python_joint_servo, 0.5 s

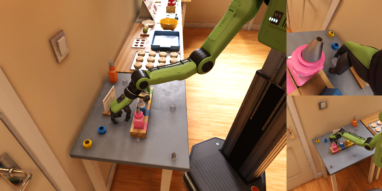R joints 28 1 64 -55 2, 643 -170 21, 0 0 -100, 100 -4 0, 20, tips 15 22 124, 15 71 126, 6 43 74, -10 40 66. Torso joints 803. Base. Camera 738 396 657, -26 -71 -65, -93 36 -2
arm.servo_j([0.483, 0.023, 1.113, -0.951, 0.034])
arm.gripper.move(0.020)
arm.move_thumb(0.015, 0.022, 0.124)
arm.move_index(0.015, 0.071, 0.126)
arm.move_middle(0.006, 0.043, 0.074)
arm.move_ring(-0.010, 0.040, 0.066)
torso.move(0.803)
base.move(0.000, 0.000, 0.000)

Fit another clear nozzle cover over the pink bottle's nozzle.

arm.servo_j([0.485, 0.024, 1.091, -0.931, 0.034])
arm.gripper.move(0.000)
arm.move_thumb(0.015, 0.030, 0.124)
arm.move_index(0.016, 0.061, 0.125)
arm.move_middle(0.006, 0.044, 0.074)
